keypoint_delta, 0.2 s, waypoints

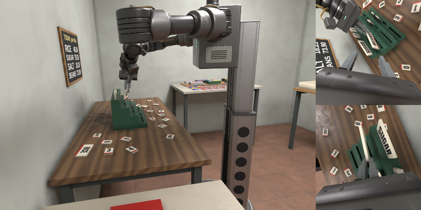R -197 206 1171, -9 89 -45, -100 -10 -1, 7. L -172 106 1026, -32 72 62, 46 69 -56, 62. Base. Camera 419, -1 25 97, 100 4 0

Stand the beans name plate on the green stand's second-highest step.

R500506490477511527492508522 L500500500 B500500500
